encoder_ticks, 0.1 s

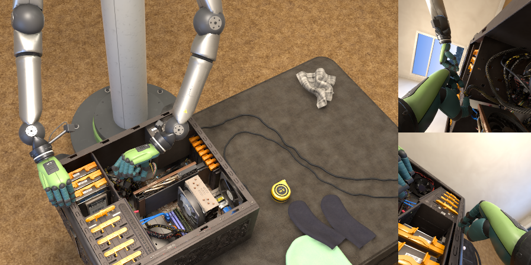R joints 36 6 -21 30 102 -23 -93, 704 -129 678, 37 24 -90, 78 44 44, 0, tips 11 46 121, 22 48 125, 3 54 126, -13 51 122, -27 53 110. L joints 38 11 -70 33 -13 29 15, 624 34 643, 61 -24 -75, -10 92 -37, 15, tips 17 -26 106, 17 -68 108, 6 -44 75, -10 -41 66, -22 -39 60. Camera 1533 134 2211, -57 6 -82, 3 100 5
2457,2117,1810,2386,3210,1789,986,0,11,46,121,22,48,125,3,54,126,-13,51,122,-27,53,110,2481,2174,1254,2419,1900,2378,2221,15,17,-26,106,17,-68,108,6,-44,75,-10,-41,66,-22,-39,60

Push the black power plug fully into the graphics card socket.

2457,2117,1810,2387,3209,1789,987,0,12,46,121,22,48,125,4,51,125,-13,51,122,-27,53,109,2489,2143,1261,2356,1902,2408,2209,15,17,-26,106,17,-68,108,6,-44,75,-10,-41,66,-21,-39,60
